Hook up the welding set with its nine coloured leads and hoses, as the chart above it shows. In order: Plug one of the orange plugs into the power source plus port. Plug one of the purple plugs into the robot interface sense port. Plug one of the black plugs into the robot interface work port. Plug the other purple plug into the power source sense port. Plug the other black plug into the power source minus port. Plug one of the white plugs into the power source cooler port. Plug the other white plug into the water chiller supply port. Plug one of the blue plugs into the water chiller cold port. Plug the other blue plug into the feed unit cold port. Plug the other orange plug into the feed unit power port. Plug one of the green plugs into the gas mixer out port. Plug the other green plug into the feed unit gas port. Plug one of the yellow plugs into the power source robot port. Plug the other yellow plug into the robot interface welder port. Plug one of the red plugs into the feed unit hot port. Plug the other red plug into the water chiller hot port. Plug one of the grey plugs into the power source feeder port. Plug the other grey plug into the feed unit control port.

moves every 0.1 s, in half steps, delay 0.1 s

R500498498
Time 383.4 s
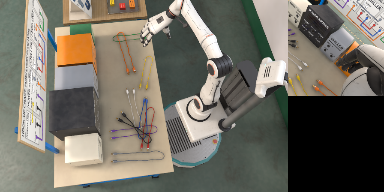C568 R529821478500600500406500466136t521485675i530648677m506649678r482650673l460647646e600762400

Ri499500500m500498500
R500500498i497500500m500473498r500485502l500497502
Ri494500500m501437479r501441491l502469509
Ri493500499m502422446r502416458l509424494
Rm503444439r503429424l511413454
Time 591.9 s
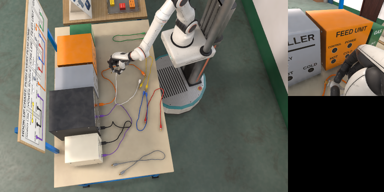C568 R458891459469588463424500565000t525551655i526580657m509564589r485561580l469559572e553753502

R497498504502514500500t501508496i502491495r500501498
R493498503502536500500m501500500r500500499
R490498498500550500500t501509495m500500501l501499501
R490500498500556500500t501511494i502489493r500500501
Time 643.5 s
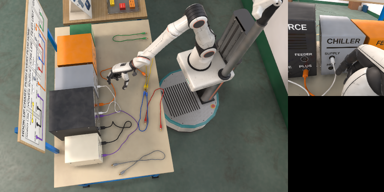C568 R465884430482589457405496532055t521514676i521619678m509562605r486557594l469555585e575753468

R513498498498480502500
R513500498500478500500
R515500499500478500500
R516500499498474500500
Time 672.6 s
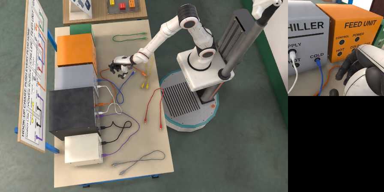C568 R462898455474589462417500556012t525543655i525591656m508561605r486557594l470556585e565757471

R515496505498474500500
R515496505498474500500
R515496505498472500500
R516498503498472500500
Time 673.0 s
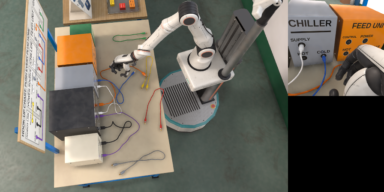C568 R466898456482589458408500539012t525543655i525591656m508561605r486557594l470556585e566757476

R516498503498470500500
R517498505498466500500
R519498506498462500500
R521498506498454500500
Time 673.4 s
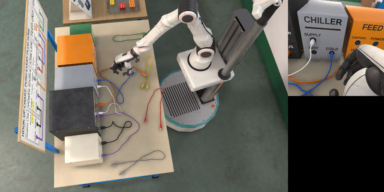C568 R470898457492589455401500517012t525543655i525591656m508561605r486557594l470556585e566757480

R524500505498448500500
R523500507496444499500
R523500507496442499500
R523500507498440500500
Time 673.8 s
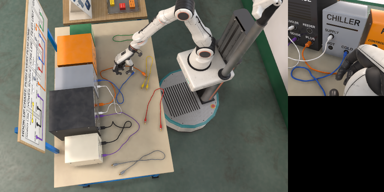C568 R476898458509589455402500481012t525543655i525591656m508561605r486557594l470556585e561760486

R521502506498440500500
R517502505498440498500
R516502503498442498500
R514502503498442500500
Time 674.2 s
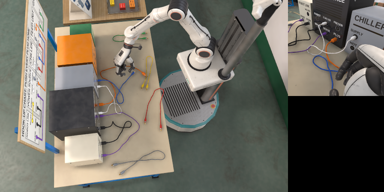C568 R481899460528589463420500440012t525543655i525591656m508561605r486557594l470556585e553767490

R514502501498442500500
R512502500498440500500
R513502498498440500500
R510504500498442500500
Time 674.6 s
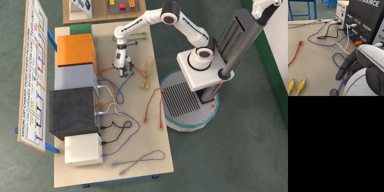C568 R485899461541589479453500412012t525543655i525591656m508561605r486557594l470556585e545775490

R509504498498442498500
R509506498500442498500
R507506497500442500500
R507508497498442500500
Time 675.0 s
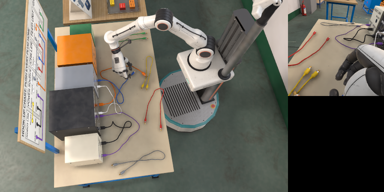C568 R487901462546589498495501400012t525543655i525591656m508561605r486557594l470556585e536785486

R504508499500442498500
R502510498500442498500
R502510498500442500500
R502512498500442500500
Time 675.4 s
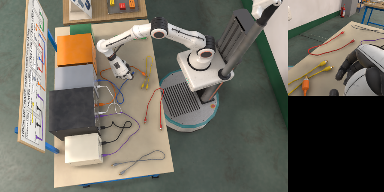C568 R487903463543589518538500408012t525543655i525591656m508561605r486557594l470556585e531794478

R500512498500444500500
R498516500500446498500
R499520504500454498500
R500530508502470500500
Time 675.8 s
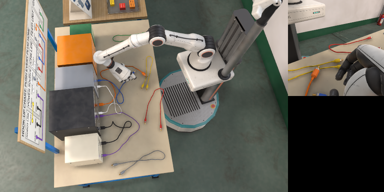C568 R486906464532589534573500432012t525543655i525591656m508561605r486557594l470556585e528800469

R500530508502486502500
R501518504500496500500
hold
hold
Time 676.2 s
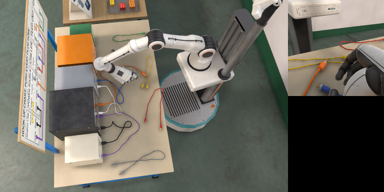C568 R486912465527588539582500443012t525543655i525591656m508561605r486557594l470556585e527804467

hold
hold
R515522515500498500500
R525542529
R523542527
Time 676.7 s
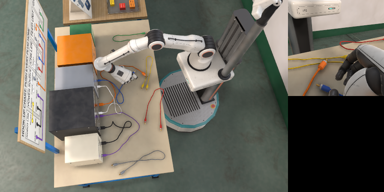C568 R487913466527588539582500443012t525543655i525591656m508561605r486557594l470556585e527804467

R511528515
R505514505
hold
hold
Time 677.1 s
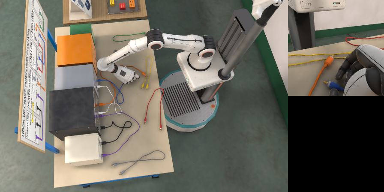C568 R490920470527588539583500444012t525543655i525591656m508561605r486557594l470556585e526806468

hold
hold
R502500500
R502504500
R502506502
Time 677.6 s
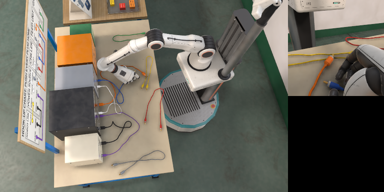C568 R490920470526588539583500444012t525543655i525591656m508561605r486557594l470556585e526805468

R502506502
R502508500
R502508500
R502498500t499499500
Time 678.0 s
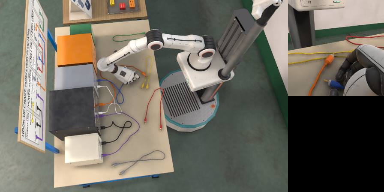C568 R490922470527588539583500444012t525543655i525591656m508561605r486557594l470556585e525807469

hold
hold
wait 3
Rt500501500
R502496500505498497500t500505500i500495500
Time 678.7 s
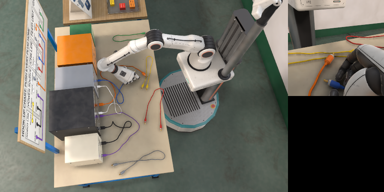C568 R490922470526588539583500444012t524543654i525591656m508561605r486557594l470556585e525807469

R502494500509496494500
R502496500509498496500i501495500
Rt500502500i501495500
R502498500t500502500
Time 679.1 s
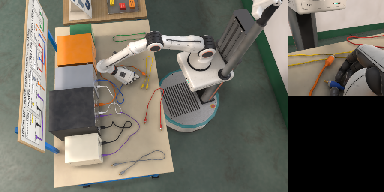C568 R490921471528586543583500445006t524547654i525587657m508561605r486557594l470556585e525809467

Rt500502500i500495500
Rt500503500i500495500
Rt500503500i500494500
Rt500504500i501494499
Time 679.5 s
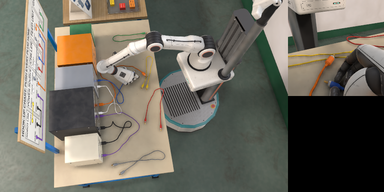C568 R490921471528585544583500445001t524549655i526582657m508561605r486557594l470556585e525809467

R502498500t500502499i500497498l500500499
Rt501508496i502491495m500501497r500500497l500500497
Rt502513492i503486491m501500495r500500496l501500496
Rt502515492i503485491r500500496l501501496
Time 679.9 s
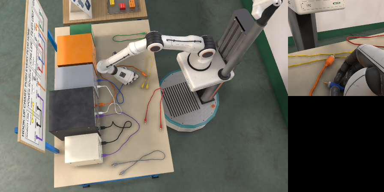C568 R490921471528585543583500445000t524551655i526580657m509562604r486557593l470556584e525809467

Rt502515493i502485492m500500495r500500496l501501496
R502492500t501510496i501490495m500500496r500500496l501501496
R502486500t502507497i502492496m500500496r500500496
R502478500m500500496r499501496l500501497
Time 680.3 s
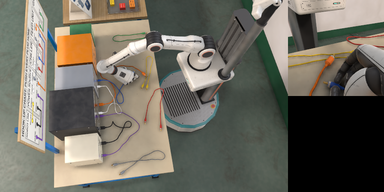C568 R490921471528585543583500445000t524551654i526579657m509562598r486557588l470557579e525809467

R502470500m500500496r499501496l500501497
R502462500m500500496r499501496l500501497
R502462500m500501496r500501497l500501497
R502476502
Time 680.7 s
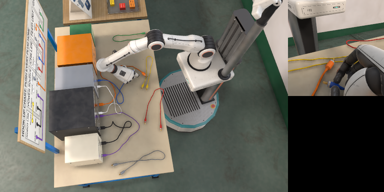C568 R490915471528586543583501445000t524551655i527579657m509562593r486558583l469558575e526804467

R502490502m500502498r500502498l500501498
hold
Rm500501499r499502499
R502498500500502500500t501509496r499502499
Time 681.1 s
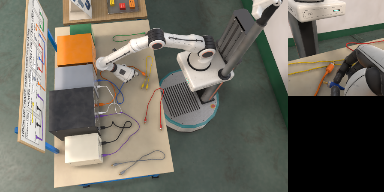C568 R490912471528586543583500445000t524551655i527579657m509564590r486559580l469559572e527802467

R498484502500510500500i501491495
R493470507500524500500
R487464512500540500500t502510495i501490494
R485466515500552500500t502512494i502488493
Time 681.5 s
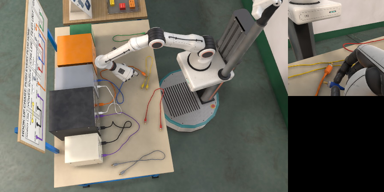C568 R489909471532585541578500438000t524551655i526579657m509564589r485561579l469560572e527802469

R482468519498560500500t503514493i503486492
R482472521498560502500t503516492i503485491
R482474521500560502500t503518491i503483490
R482474519500560500500t503520490i504481489
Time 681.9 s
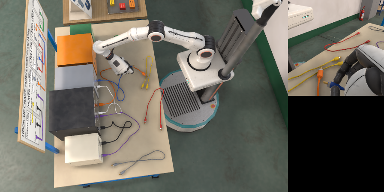C568 R486902474545586524547500411000t524551654i526579657m509564589r485561579l469560572e528800481

R482476521500560502500
R482480521500560502500
R482482519500560502500i504481488
R482482519500558502500
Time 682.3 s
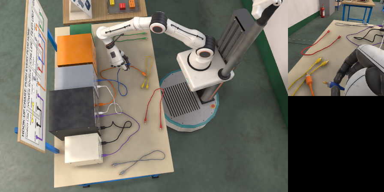C568 R482897477551586502503501400000t524551655i526579657m509564589r485561579l469560572e532794492

R484484521502558502500
R484486521502560502500
R484488519501560504500
R484488519501560504500
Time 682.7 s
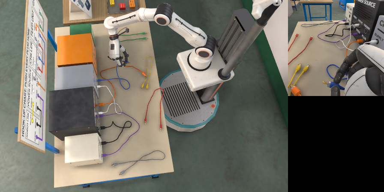C568 R477894480547586480460501408000t524551655i527579657m509564589r485561579l469560572e539785499

R484490517501558504500
R484494517502558502500
R484496517502558502500
R486496518504558503500
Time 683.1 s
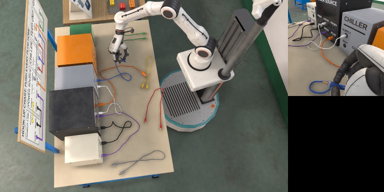C568 R473893483535586464427501431000t524551655i527579657m509564589r485561579l469560572e548775502

R485498515504558503500
R483498513504560503500
R483502513504558503500
R485504513504558501500
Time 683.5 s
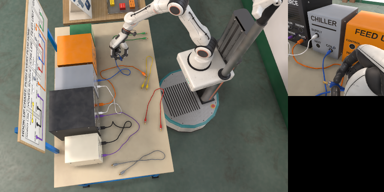C568 R467893487513587452403501475000t524552655i527579657m509564589r485561579l469560572e557767500

R484506511504558501500
R482506511504558501500
R484508509504554501500
R484508507504548501500t504520489
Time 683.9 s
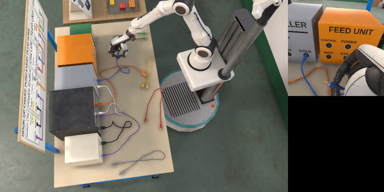C568 R462894490492587452402501518000t524552655i527579657m509564589r485561579l469560572e563761495

R486508507504540501500
R487506506504536501500
R489506504504532501500
R489506502502528500500
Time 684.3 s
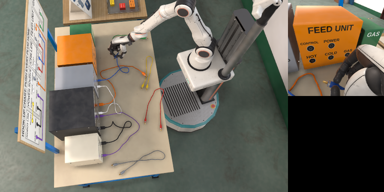C568 R458896493477588457413501549000t524552655i527579657m509564589r485561579l469560572e564759490

R489506502502524500500
R489506502504522501500
R491506504504522501500
R491506504502524500500
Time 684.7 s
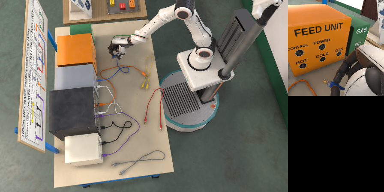C568 R456898494470588463424501565000t524552655i527579657m509564589r485561579l469560572e562760487

R489506504502524500500
R487506504504524499500
R487508502504524499500
R487510504502526500500
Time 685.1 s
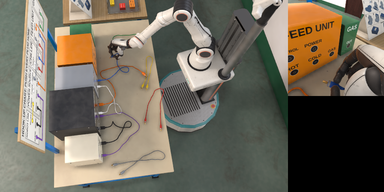C568 R454899495464588468435501576000t524552655i527579657m509564589r485561579l469560572e560761484

R485512503502530500500
R483514503504532499500
R481518502504536499500
R477518504502538498500
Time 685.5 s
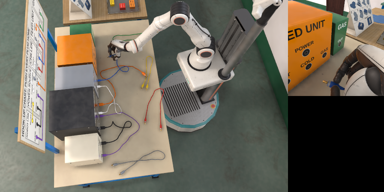C568 R449902497458588478455501589000t524552655i527579657m509564589r485561579l469560572e555764480

R471522502502540498500
R465526501502540498500
R459528500502526498500
R456524497
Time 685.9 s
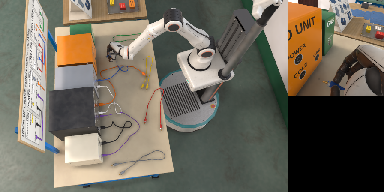C568 R443907498454588491483501598000t524552655i527579657m509564589r485561579l469560572e547771474

R470514498
hold
R500496500t505519490i503482489
Rt504514492i502486492m500500499r500501499
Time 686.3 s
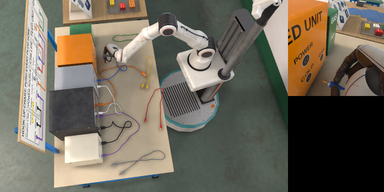C568 R436911498454589493486501599000t524552655i527579657m509564589r485561579l469560572e541777473

R498498500500502500500t503510495i501491495m500501498r500501498l500501499
R482496496504504493500t503509496m500500499r500501499
R465496491506508481500
R462498488504506482500t503511495i502490495l501499501
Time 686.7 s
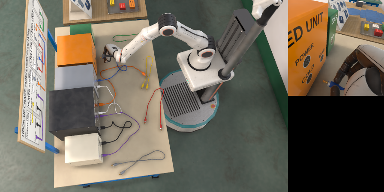C568 R436910498455589494487500599000t525551655i526579657m509565588r486562578l468560571e540778473

R469500490t503513493i502488494m500500501r500500501
R478498496500500498500t503515492i503487492
R482496498t503516492i503486492
R490498498t502512494i502490494m500500499r500500499
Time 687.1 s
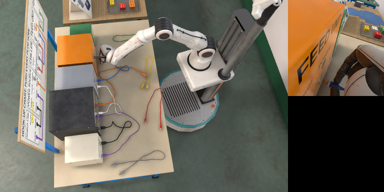C568 R428911497464593497491499600000t525551655i526579657m509564588r486562579l469560572e536784471

Rt502509496i501492496
Rt502511495i501490495m499500500
Rt503513494i502488494m500500501
R500498502t503516492i503486492
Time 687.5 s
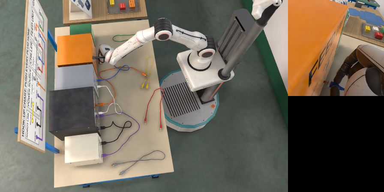C568 R426910496464593497490499600000t525551655i526579657m509564588r486561579l469559572e536785471

R498498502t503518490i503484490
R494496499t504520489i504482489
R491496496
R487496495
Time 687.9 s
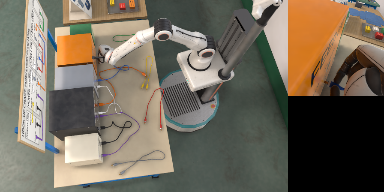C568 R426910496464593497490499600000t525551655i526579657m509564589r486561579l469559572e535786471

R486496497
R486496497
R484496497
R482496496
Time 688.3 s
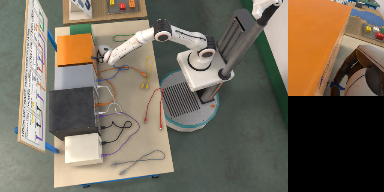C568 R424910496464593497490499600000t524552654i526579657m509564589r486561579l469559572e535787471

R484496497
hold
hold
R493494496t503517491
R496494497t501508497i501492496
